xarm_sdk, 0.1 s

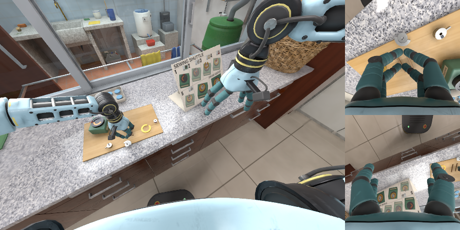R 351 -216 316, 0 0 -100, 0 100 0, 112, tips 19 -66 131, 19 66 131, -19 66 131, -19 -66 131. L 444 185 64, 0 0 -100, 17 99 0, 0, tips 19 10 130, 19 -7 130, -19 -9 130, -19 6 131. Base. Camera 128 -11 591, 60 -9 -79, -14 -99 0
right.set_servo_cartesian([351.1, -215.5, 315.7, 179.9, 0.0, 179.8])
right.set_gripper_position(850)
right.move_thumb(18.6, -65.9, 131.2)
right.move_index(18.6, 65.7, 131.2)
right.move_middle(-18.6, 65.7, 131.2)
right.move_ring(-18.6, -65.7, 131.2)
left.set_servo_cartesian([443.6, 185.1, 63.7, -179.8, -0.2, 170.4])
left.set_gripper_position(1)
left.move_thumb(18.6, 9.6, 130.5)
left.move_index(18.6, -6.7, 130.2)
left.move_middle(-18.6, -9.2, 130.3)
left.move_ring(-18.6, 6.2, 130.7)
base.move(0.0, 0.0, 0.0)

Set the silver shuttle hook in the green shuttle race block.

right.set_servo_cartesian([351.1, -215.4, 315.8, 179.8, 0.0, 179.8])
left.set_servo_cartesian([436.2, 182.6, 62.7, -179.8, -0.3, 152.1])
left.set_gripper_position(172)
left.move_thumb(18.6, 19.7, 131.4)
left.move_index(18.6, -19.7, 131.2)
left.move_middle(-18.6, -19.3, 131.2)
left.move_ring(-18.6, 20.1, 130.9)
base.move(0.0, -0.1, 0.0)
